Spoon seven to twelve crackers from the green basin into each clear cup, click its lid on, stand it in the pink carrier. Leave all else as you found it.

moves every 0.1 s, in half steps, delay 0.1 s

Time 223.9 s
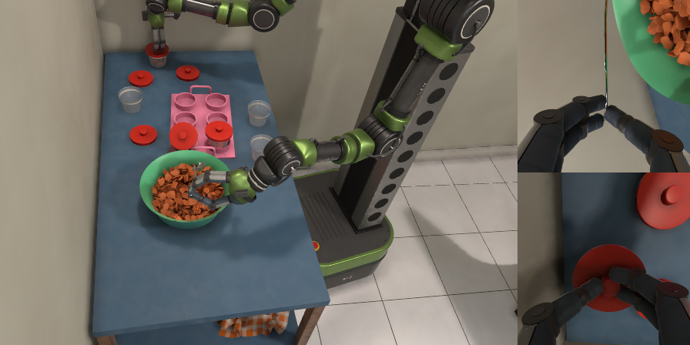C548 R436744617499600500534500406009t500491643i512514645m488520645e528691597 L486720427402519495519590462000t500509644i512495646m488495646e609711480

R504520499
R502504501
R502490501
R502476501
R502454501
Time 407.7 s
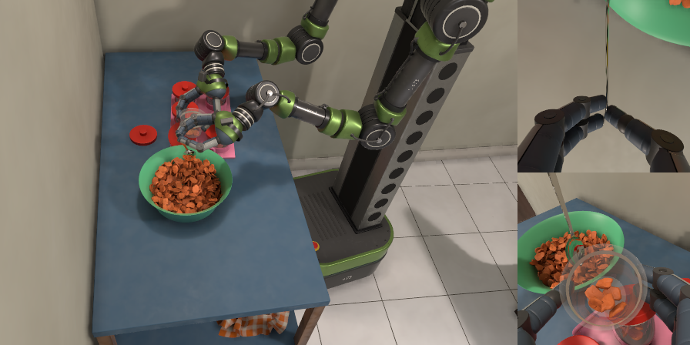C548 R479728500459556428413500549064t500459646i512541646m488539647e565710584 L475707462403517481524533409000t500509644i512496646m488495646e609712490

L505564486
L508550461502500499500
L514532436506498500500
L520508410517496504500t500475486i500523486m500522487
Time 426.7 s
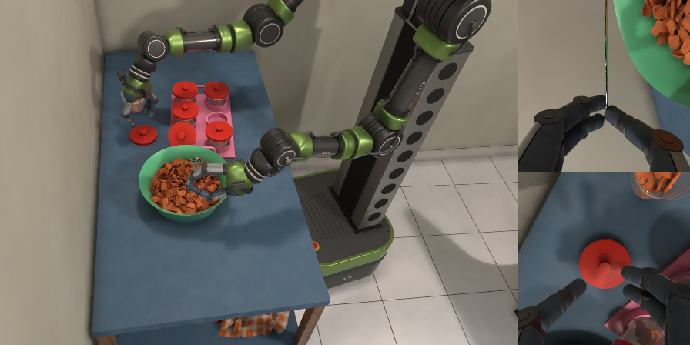C548 R437744516500600500563500577038t500472645i512528647m488528646e527685566 L484720433402518492519590461000t500509644i512495646m488495646e611712483

hold
R502498501500500500500i500500499
hold
R502506501
R502522501
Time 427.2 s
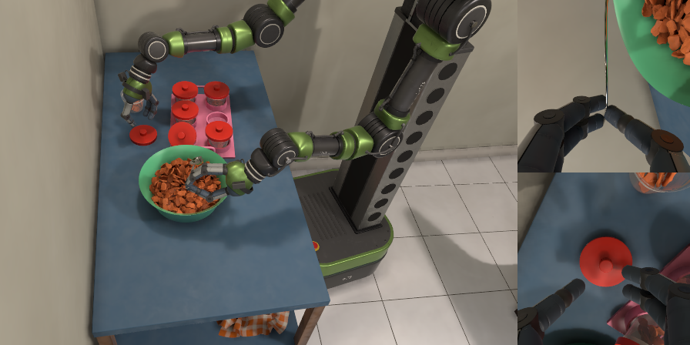C548 R437744515500600500564500577040t500471645i512528646m488528646e527685566 L484720433402518492519590461000t500509644i512495646m488495646e611712483

R502542501
R502558501
R502560501
R502552501
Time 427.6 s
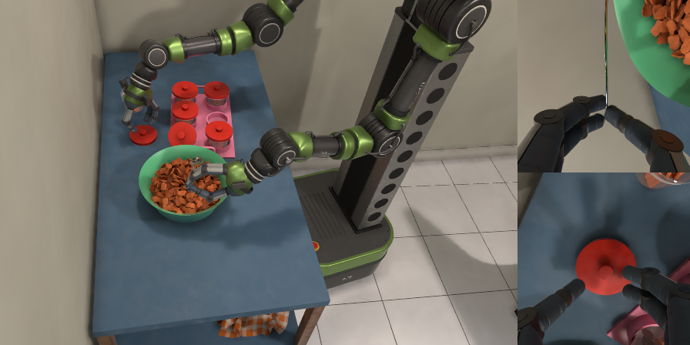C548 R437751515500600500564500577040t500471645i512528646m488528646e527684566 L484720433402518492519590461000t500509644i512495646m488495646e611712483

R502536501
R502520501
hold
hold
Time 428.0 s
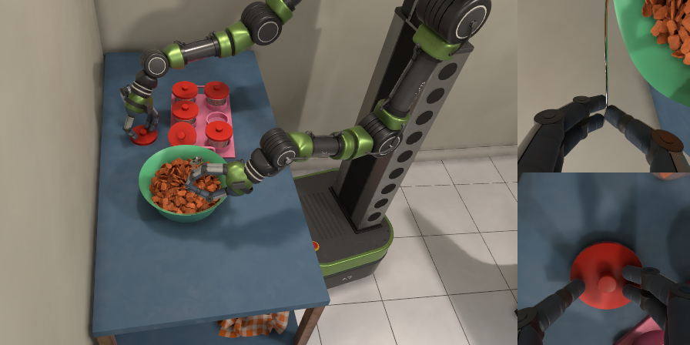C548 R437757515500600500564500577040t500471645i512528646m488528646e525683565 L484720433402518492519590461000t500509644i512495646m488495646e611712483

Rt500504500i500496500m500496500
hold
hold
Rt500504500i500496500m500496500
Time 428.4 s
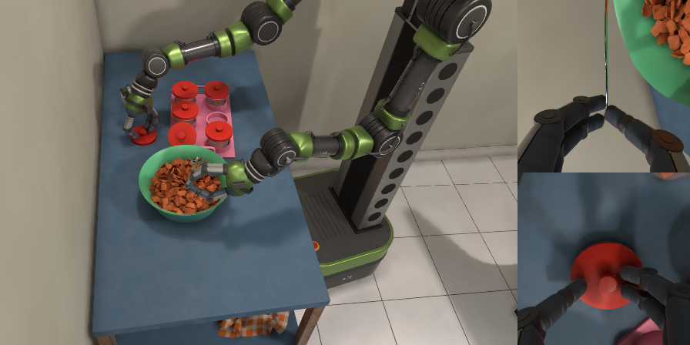C548 R437757515500600500564500577035t500473645i512525646m488525646e525683565 L484720433402518492519590461000t500509644i512495646m488495646e611712483

Rt500504500i500496500m500496500
Rt500504500
Rt500504500i500496500m500496500
Rt500504500i500496500m500496500
Rt500504500
Rt500504500i500499500m500496500
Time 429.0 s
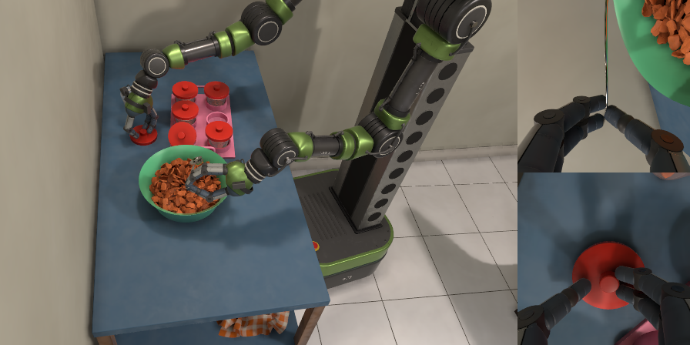C548 R437757515500600499564501577025t500478645i512520646m488520646e525683565 L484720433402518492519590461000t500509644i512495646m488495646e611712483

Rt500504500i500502500m500496500
Rt500504500m500496500
Rt500504500m500501500
Rt500504500
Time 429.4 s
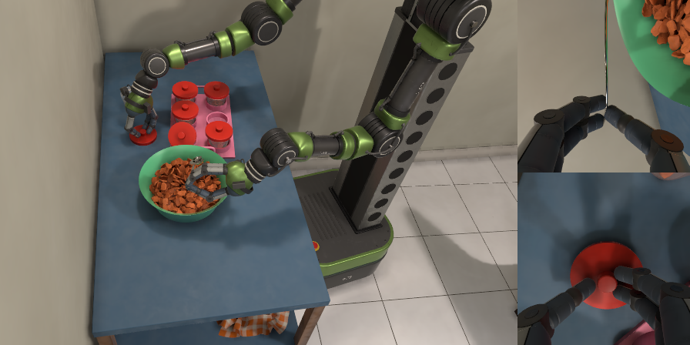C548 R437757515500600500564500577018t500483645i512520646m488516646e525683565 L484720433402518492519590461000t500509644i512495646m488495646e611712483

Rt500504500
hold
Rt500504500
Rt500504498i500496499m500496499
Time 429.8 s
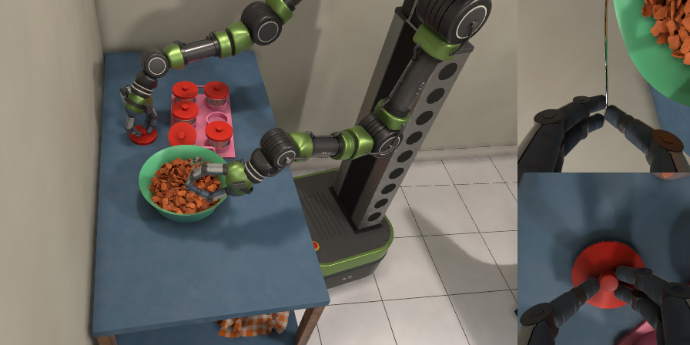C548 R437757515500600500564500577015t500487645i512521646m488518646e525683565 L484720433402518492519590461000t500509644i512495646m488495646e611712483

Rt500515493i500487496m500486496
Rt500524486i500478492m500478491
Rt500526484i500477491m500477490
Rt500526484
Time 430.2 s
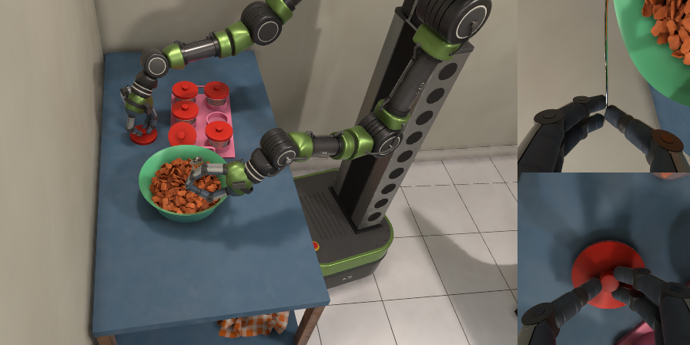C548 R437758515500600500564500577010t500490644i512519645m488515645e525683565 L484720433402518492519590461000t500509644i512495646m488495646e611712483

hold
Rt500525485i500477491
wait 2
R503478503
R502454506
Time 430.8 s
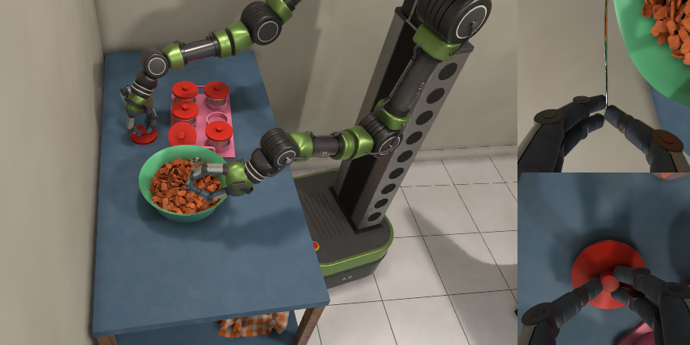C548 R437757515500600500564500577009t500490643i512519645m488515645e525682565 L484720433402518492519590461000t500509644i512495646m488495646e611712483

R492424517504500501500t500522488i500479492m500481492
R482406534509498502500t500520489i500480493m500482493
R468404554513496503500t500516492i500484494m500486494
R460416568513496503500
